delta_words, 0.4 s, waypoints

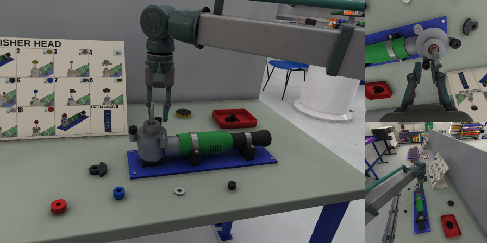R -45 278 606, 0 100 0, -99 0 -10, 23. Base. Camera 403, 3 44 90, 100 -7 0

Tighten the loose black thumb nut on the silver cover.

R down 6 ccw 8 close 8 B500500500
